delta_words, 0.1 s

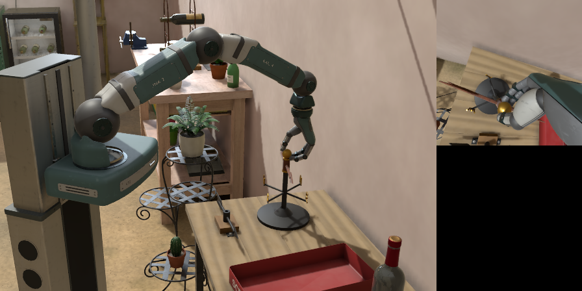R 229 659 1561, -58 80 17, 76 61 -23, 22, tips 15 27 124, 25 63 125, 7 65 125. Base. Camera 897, 0 38 93, 100 0 0

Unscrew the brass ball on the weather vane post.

R left 1 away 2 ccw 29 close 15t499524492i498489496m500488495 B500500500
